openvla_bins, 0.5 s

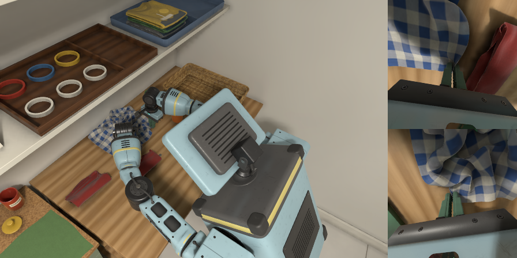R -225 -21 1421, -10 66 75, -82 -48 31, 6. L -313 144 1263, -9 66 75, 83 47 -31, 6. Base. Camera 1867, 7 -67 -74

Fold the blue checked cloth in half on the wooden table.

126 126 128 128 128 128 16 126 127 129 128 128 128 2 128 128 128
